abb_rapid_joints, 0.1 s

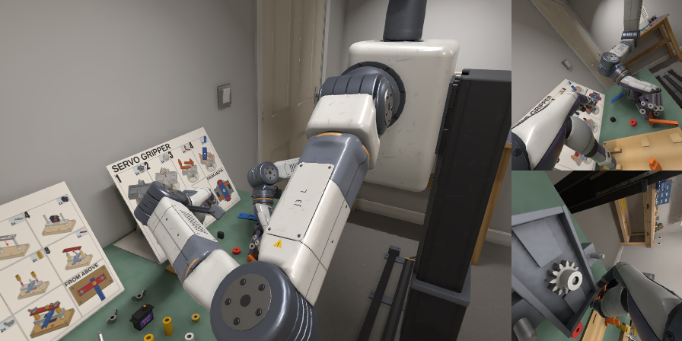R joints 30 15 -69 98 66 -71 -118, 328 117 19, 31 53 -79, -95 22 -22, 0, tips 15 37 124, 17 57 126, 6 44 70, -9 40 61, -21 40 55. L joints -7 59 -7 117 107 -53 -63, 402 220 160, 13 -38 -91, -29 87 -40, 96, tips 15 12 123, 21 -106 124, 4 -106 125, -13 -107 122, -28 -104 102. Torso joints 826. Base. Camera -71 757 596, 48 -78 -39, -86 -52 -1
T_ROB_R: MoveAbsJ [30.0,14.6,-69.0,98.1,65.5,-70.7,-118.2], vmax, fine, tool0;
T_ROB_R: g_MoveTo 0.0;
T_ROB_R: Set_thumb [15.3,36.7,124.4];
T_ROB_R: Set_index [16.6,57.3,125.6];
T_ROB_R: Set_middle [6.1,43.8,69.8];
T_ROB_R: Set_ring [-9.4,40.1,61.5];
T_ROB_R: Set_little [-20.5,39.7,55.4];
T_ROB_L: MoveAbsJ [-7.4,59.2,-6.7,116.7,107.4,-53.4,-63.1], vmax, fine, tool0;
T_ROB_L: g_MoveTo 96.0;
T_ROB_L: Set_thumb [15.0,12.0,123.1];
T_ROB_L: Set_index [21.1,-105.7,124.2];
T_ROB_L: Set_middle [4.0,-106.2,125.3];
T_ROB_L: Set_ring [-12.6,-106.9,121.5];
T_ROB_L: Set_little [-28.1,-104.4,102.2];
Set_torso [826.4];
Set_base [0.0,0.0,0.0];

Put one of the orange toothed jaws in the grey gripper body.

T_ROB_R: MoveAbsJ [30.1,14.6,-68.9,98.4,65.6,-70.9,-117.9], vmax, fine, tool0;
T_ROB_R: g_MoveTo 0.2;
T_ROB_R: Set_thumb [16.9,51.0,119.7];
T_ROB_R: Set_index [18.8,43.5,120.7];
T_ROB_R: Set_middle [6.1,43.8,66.9];
T_ROB_R: Set_ring [-10.4,40.1,58.6];
T_ROB_R: Set_little [-20.3,39.7,54.3];
Set_base [-0.1,-0.1,0.0];
